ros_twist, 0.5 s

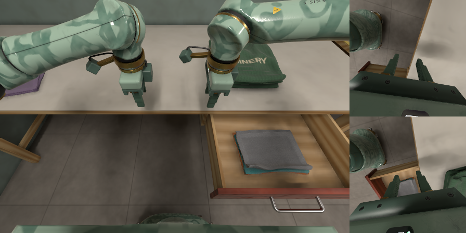R 479 -106 948, 7 0 -100, 100 -1 7, 44. L 482 105 948, 8 0 -100, 100 2 8, 47. Base. Head 0 55. Camera 169 2 1286, 57 0 -82, 0 -100 0

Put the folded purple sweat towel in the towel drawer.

right_twist: {linear: {x: 0.000, y: 0.001, z: 0.000}, angular: {x: 0.00, y: -0.01, z: 0.00}}
right_gripper: {position: 0.044}
left_twist: {linear: {x: 0.000, y: 0.000, z: 0.000}, angular: {x: 0.00, y: 0.00, z: 0.00}}
left_gripper: {position: 0.047}
cmd_vel: {linear: {x: 0.004, y: 0.043}, angular: {z: 0.000}}
head: {pan: 0.00, tilt: 0.00}
